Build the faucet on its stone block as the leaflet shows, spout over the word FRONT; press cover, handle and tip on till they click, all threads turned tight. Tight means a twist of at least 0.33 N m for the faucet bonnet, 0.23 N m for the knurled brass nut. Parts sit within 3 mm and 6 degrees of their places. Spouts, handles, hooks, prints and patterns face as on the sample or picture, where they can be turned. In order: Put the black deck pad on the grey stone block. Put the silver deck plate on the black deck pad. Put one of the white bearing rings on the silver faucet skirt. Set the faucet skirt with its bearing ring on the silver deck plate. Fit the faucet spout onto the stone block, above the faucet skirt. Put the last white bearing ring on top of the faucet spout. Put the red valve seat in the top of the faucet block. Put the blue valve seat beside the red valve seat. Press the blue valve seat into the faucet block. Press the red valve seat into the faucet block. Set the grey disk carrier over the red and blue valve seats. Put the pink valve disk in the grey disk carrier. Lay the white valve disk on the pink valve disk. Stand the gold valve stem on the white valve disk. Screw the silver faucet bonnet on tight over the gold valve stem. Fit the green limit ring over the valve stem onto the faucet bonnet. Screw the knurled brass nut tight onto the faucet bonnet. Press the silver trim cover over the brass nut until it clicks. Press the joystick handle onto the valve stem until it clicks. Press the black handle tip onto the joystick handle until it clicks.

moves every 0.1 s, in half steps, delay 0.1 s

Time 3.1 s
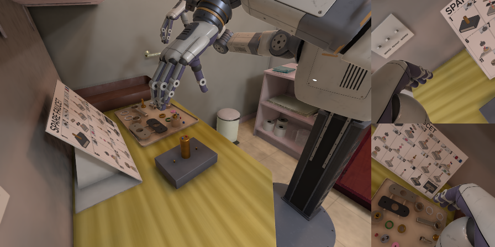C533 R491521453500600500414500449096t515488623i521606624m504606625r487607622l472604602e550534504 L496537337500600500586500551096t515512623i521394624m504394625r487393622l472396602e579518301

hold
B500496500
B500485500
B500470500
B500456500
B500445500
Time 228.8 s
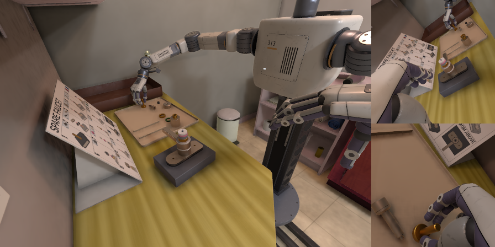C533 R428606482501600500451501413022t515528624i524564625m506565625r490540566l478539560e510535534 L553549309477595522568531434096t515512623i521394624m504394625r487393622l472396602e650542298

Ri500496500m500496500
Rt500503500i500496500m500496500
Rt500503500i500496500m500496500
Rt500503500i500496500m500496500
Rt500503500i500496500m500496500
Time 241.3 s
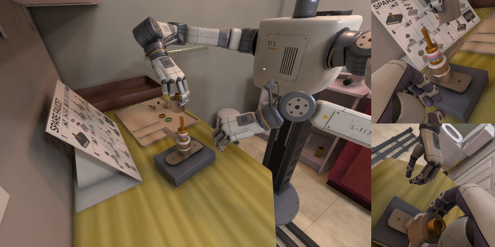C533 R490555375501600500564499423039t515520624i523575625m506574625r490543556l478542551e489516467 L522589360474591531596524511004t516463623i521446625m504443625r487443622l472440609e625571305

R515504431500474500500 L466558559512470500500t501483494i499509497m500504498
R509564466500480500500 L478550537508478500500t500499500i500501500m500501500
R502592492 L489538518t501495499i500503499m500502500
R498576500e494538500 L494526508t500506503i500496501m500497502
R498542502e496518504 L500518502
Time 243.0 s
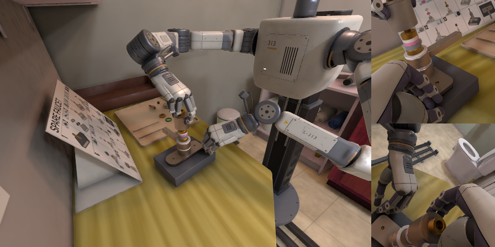C533 R492566363501600500576499435039t515520624i523575625m506574625r490543556l478542551e490524454 L516601371466589530592525531004t515463624i521443625m504443626r488443621l472441609e619585314

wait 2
Lr498498502
R498500500
hold
R498502500 Lr499497502
R498506500
R498510498
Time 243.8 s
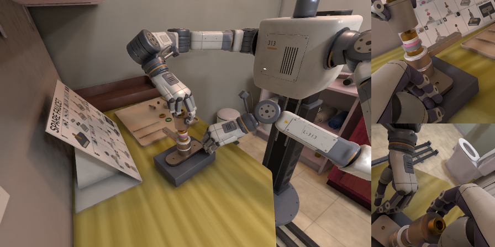C533 R492566364501600500576499435039t515520624i523575625m506574625r490543556l478542551e490524455 L516601371466589530592525531004t515463624i521443625m504443626r487443621l472441609e619585314

R498512498
R496512498
R498512498 Lr499497502
R498512498
R498512498 Lr500496502
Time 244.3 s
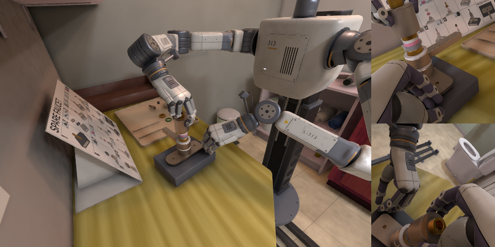C533 R492569364501600500576499435039t515520624i523575625m506574625r490543556l478542551e490525455 L516601371466589530592525531004t515463624i521443625m504443626r487443621l472441609e619585314

R498512498
R498512498
R498512498
R498512498
R498510498t501527493 Lr499496503
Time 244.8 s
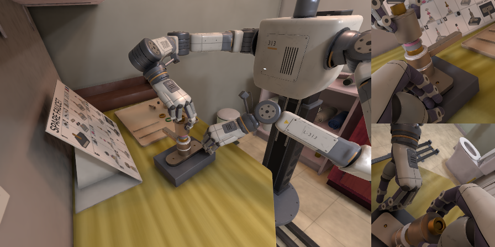C533 R492572364501600500576499435039t515520624i523575625m506574625r490543556l478542551e490527455 L516601371466589530592525531004t515463624i521443625m504443626r488443621l472441609e619585314

R498510498e500498498
R498512498e500498500 Lr498496503
R498512498
R498512498
R496512498t503526493i499487497m500488497
